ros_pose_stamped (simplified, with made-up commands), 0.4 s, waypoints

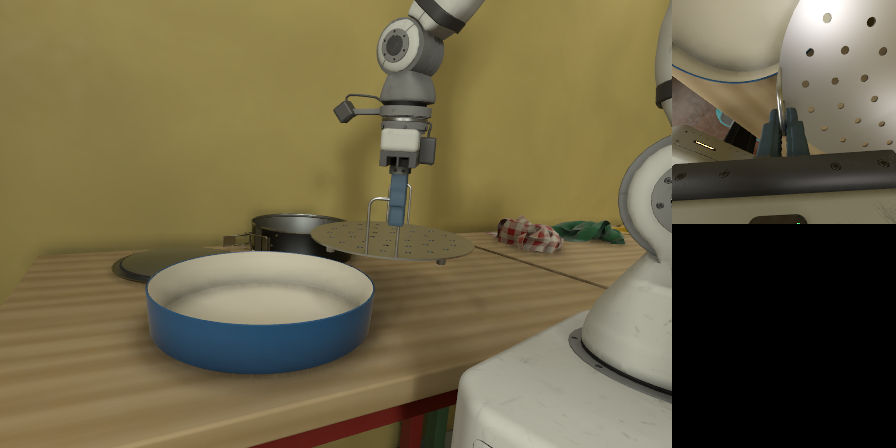R 378 43 159, 1 -2 -100, 60 -80 2, 5. Camera -12 479 249, 76 -63 -18, -63 -77 6
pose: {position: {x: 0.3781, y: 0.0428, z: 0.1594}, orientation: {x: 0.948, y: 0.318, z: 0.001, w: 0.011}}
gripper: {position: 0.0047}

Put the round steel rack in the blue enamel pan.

pose: {position: {x: 0.3488, y: 0.1431, z: 0.1597}, orientation: {x: 0.824, y: 0.567, z: 0.001, w: 0.010}}
gripper: {position: 0.0000}
